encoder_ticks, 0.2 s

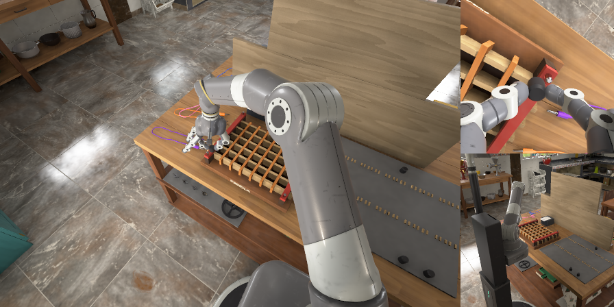R joints -40 52 20 74 -34 65 -72, 469 536 143, -2 4 -100, -43 90 5, 17, tips 0 -22 175, 30 106 172, 0 19 177, -30 101 174. Torso joints 832. Base. Camera 4 193 872, 52 28 -81, 48 -88 0
1599,2643,2275,2895,1666,2782,1229,17,0,-22,175,30,106,172,0,19,177,-30,101,174,832,0,0,2048

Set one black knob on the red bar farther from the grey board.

1598,2647,2275,2896,1668,2771,1235,3,0,-6,169,30,109,169,0,-4,167,-30,101,174,832,0,0,2048
